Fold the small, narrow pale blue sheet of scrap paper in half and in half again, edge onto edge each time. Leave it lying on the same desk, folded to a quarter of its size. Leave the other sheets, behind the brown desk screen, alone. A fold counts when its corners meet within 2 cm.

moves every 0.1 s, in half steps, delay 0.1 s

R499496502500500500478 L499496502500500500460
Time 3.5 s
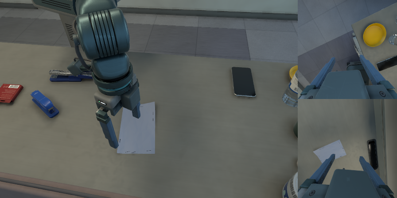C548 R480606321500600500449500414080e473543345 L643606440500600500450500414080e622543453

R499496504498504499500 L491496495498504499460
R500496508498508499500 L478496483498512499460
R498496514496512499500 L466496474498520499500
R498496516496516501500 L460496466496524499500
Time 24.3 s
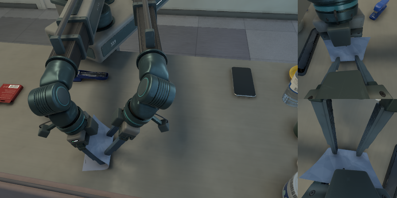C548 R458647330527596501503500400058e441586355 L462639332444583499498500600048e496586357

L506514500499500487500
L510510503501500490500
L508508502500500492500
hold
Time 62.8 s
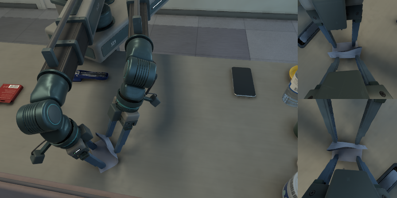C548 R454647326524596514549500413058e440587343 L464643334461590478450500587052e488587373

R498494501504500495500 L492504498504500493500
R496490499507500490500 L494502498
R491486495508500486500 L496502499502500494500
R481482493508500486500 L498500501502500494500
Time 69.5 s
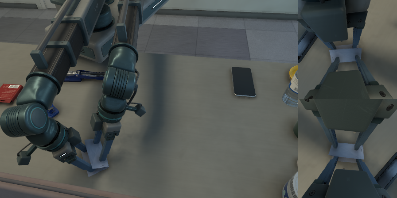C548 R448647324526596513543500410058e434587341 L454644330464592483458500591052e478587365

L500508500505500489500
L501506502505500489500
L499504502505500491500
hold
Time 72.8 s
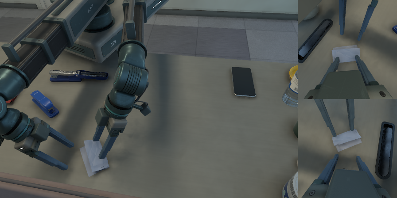C548 R434643325545590500498501400058e413587350 L455641330454586479458500591052e484587369

hold
L501498498501500498522
L501502496502500494500
L501506498504500493500
L500506500505500491500
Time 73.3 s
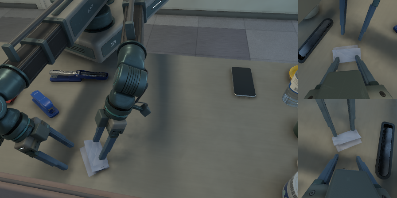C548 R434643325545590500498501400058e413587350 L455641329455587479458500591052e483587367

L500510500506500487500
L498512501507500483500
L498512501507500483500
L499510502507500483500
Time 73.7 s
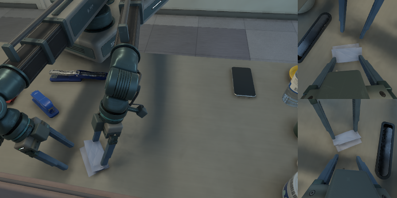C548 R434643325545590500498501400058e413587350 L455645329464592483458500591074e479587365

L501508502506500485500
L499504502505500489500
L499500502504500493500
L499498502501500498500
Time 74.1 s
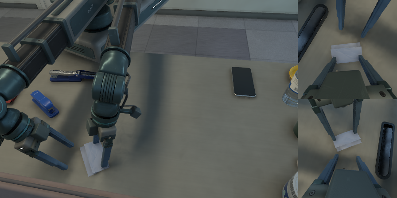C548 R434643325545590500498501400058e413587350 L455647329473595487458500591073e473587362

L499492502496500507500
L499486502491500516490
L501480502490500520490
L501476504490500522490
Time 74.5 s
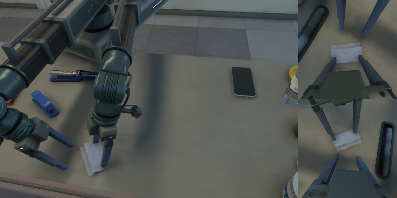C548 R434643325544590500498501400058e413587350 L455646329470594486458500591074e476587363

L501480504491500516500
L498488506
L496494505499500502460
L499498504500500500460
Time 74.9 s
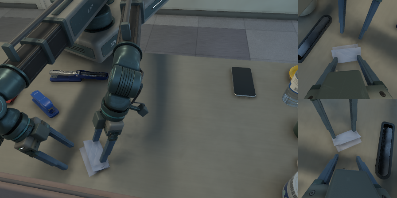C548 R434643325544590500498501400058e413587350 L454643330459589481458500591064e481587367

L499500502501500496460
L499502502504500495460
L499506502504500493469
L499508502505500489500
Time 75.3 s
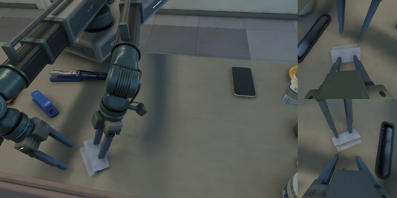C548 R434643325544590500498501400058e413587350 L454643330461590482458500591040e480587366

L499508502506500487500
L501508502506500485500
L501508502506500487500
L499504502505500489500
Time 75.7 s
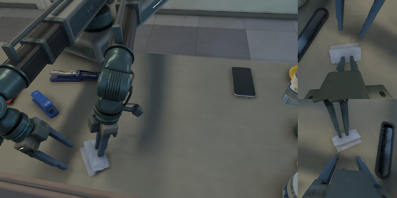C548 R434643325544590500498501400058e413587350 L454646330470594486458500591016e475587364

L499500502
hold
L499494502496500507500
L499486502494500515500
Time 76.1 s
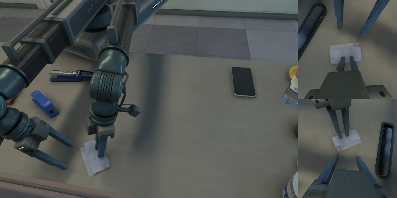C548 R434643325545590499498501400058e413587350 L454647330474596488458500591016e473587363

L501478502490500520500
L502474501489500524500
L503472503490500522500
L504476501491500516500
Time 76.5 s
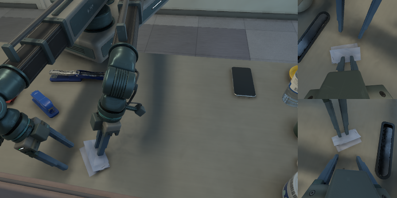C548 R434643325545590500498501400058e413587350 L454644330462591482458500591016e480587367

L501484502495500509500
hold
L499496502
hold
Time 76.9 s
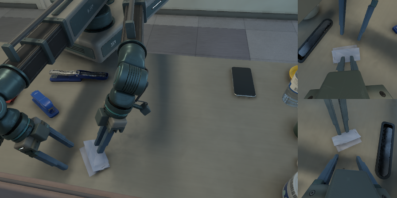C548 R434643325545590500498501400058e413587350 L455641330454586479458500591016e484587369

hold
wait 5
R499500502 L499500502
R499502502 L499502502
hold
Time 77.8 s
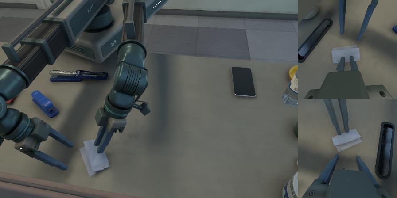C548 R434643325544590500498501400058e413587350 L455641330455587479458500591016e484587369

hold
R504496501499498502462 L496494501499496502534
R508498500499494502500 L490494497499492502500
R513498499499488502500 L485494496499492502500
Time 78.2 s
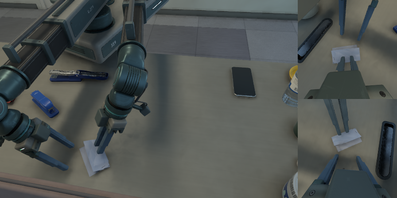C548 R434644325544590500498501400058e413587349 L454642330454586478457500590016e483587369

R515498500498484501500 L483496495499492502500
R516500500497482503500 L485500496501494498500
R518500501499480504463 L489506495502498492500
R520498502499476502500 L491510495505500489500
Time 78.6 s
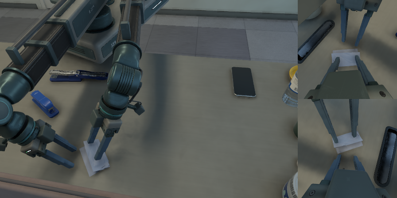C548 R437644324543590503507500400040e417587347 L451642329455586476452500588050e480587369

R522498502499476502482 L494512498508500488500
R522498502499476502500 L496510499508500488500
R522498502499474502500 L496508501506500487500
R520498504499476502500 L498506501505500489500
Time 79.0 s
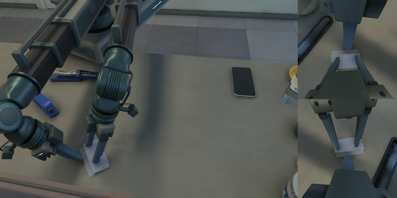C548 R442645324539591510527500404000e422587343 L449645328463591480452500587050e474587365

R515500504497480503500 L499504502504500493500
R511500505497484503500 L500502500504500495500
R509498505499488504500 L499500502501500496500
R506500502499492504500 L499498502501500498500
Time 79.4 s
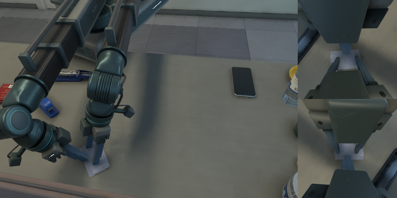C548 R445646325535593515541499409000e427587341 L449646328469594483452500587050e471587363

R502502501498494508500
R499502502496496507500
R501502502496498505500
R499500502497500503500
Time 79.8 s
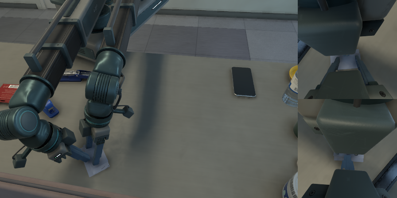C548 R446647325530594515546500411000e430587341 L449647328470594484452500587050e470587363

hold
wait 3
L500500500
hold
hold
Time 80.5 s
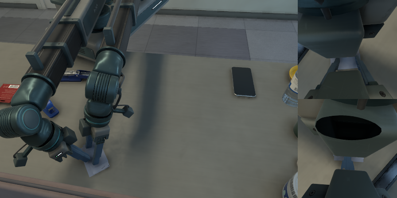C548 R446647325529595514546499411000e431587341 L449646328470594483452500587050e470587363

hold
R499498502
R499498504502502501500 L501500498501500498500
hold
R499498504501500502500 L500498500
L502498501
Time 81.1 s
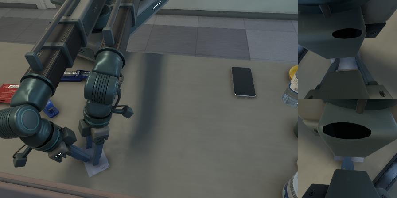C548 R446647325529594515546500411000e430588341 L449647328471594484452500588050e470588363

L504498501
L505498504
L507498504
L505498504
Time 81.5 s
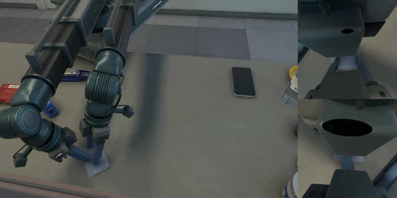C548 R446647325529595515546500411000e431587341 L449647328471594484452500588050e470587363

L503498503
hold
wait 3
L498498499499500502500
L494496498
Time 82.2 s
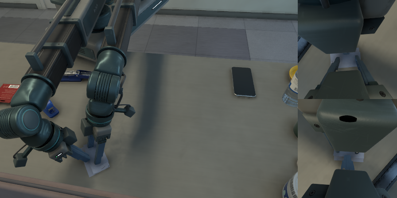C548 R446647325529595515546500411000e431587341 L450647328471594484452500587050e471587363

L493496496
L491498495
hold
L498500499501500498500
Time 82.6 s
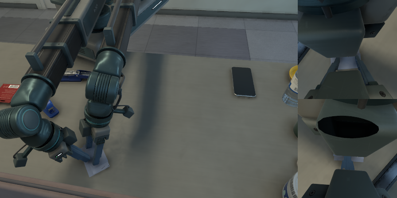C548 R446647325529595515546500411000e431587341 L449646327470594484452500587050e470587363

L500500500501500496500
L499500502
L501500502
L503500503
